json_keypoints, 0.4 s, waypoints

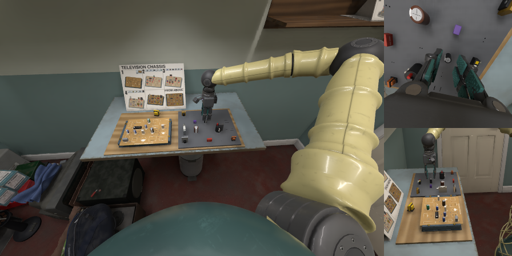R 671 -383 77, 0 0 -100, 94 -35 0, 35. Camera 124 -35 628, 63 -29 -72, -42 -91 0
{"arm": {"points": [671.2, -383.2, 197.3, 645.3, -373.2, 77.4, 696.9, -392.4, 77.3]}}

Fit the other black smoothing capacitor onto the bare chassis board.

{"arm": {"points": [672.2, -382.6, 192.7, 646.2, -372.6, 72.8, 697.9, -391.7, 72.7]}}
